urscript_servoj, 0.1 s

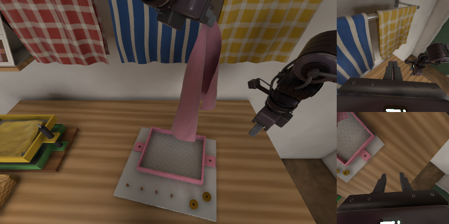R joints 132 64 -125 116 -83 14 -81, 437 -306 180, 8 0 -100, 64 -76 5, 36. L joints 140 34 -94 110 -46 9 -41, 480 -83 502, 56 -66 -50, -76 -64 0, 2. Torso joints 684. Base. Head 0 47. Camera 134 -2 595, 68 0 -73, 0 -100 0
servoj([2.3051, 1.1119, -2.1755, 2.0332, -1.4418, 0.2377, -1.4210]) # right
rq_move(171) # right
servoj([2.4374, 0.5939, -1.6360, 1.9246, -0.8017, 0.1556, -0.7153]) # left
rq_move(250) # left
set_torso([0.684])
set_base([0.000, 0.000, 0.0000])
set_head([-0.0007, 0.8198])

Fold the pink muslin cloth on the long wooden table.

servoj([2.4371, 0.5966, -1.6358, 1.9278, -0.8019, 0.1550, -0.7152]) # left
rq_move(255) # left
set_base([0.000, 0.000, 0.0001])
